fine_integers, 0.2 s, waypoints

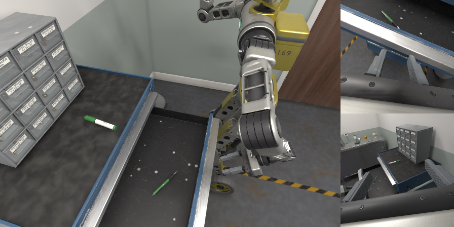R 353 -101 557, 41 90 -16, 91 -40 11, 110. L 64 444 84, 84 20 -51, 24 -97 0, 45. Camera 164 859 793, 18 -64 -74, -96 -27 0
35313,-10087,55699,-16226,-11719,-14773,11000,6432,44351,8384,-26108,-3146,-14924,4478

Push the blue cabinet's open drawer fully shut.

35350,-10093,55705,-16226,-11714,-14778,11000,6225,44250,7286,-26100,-3176,-14882,4478
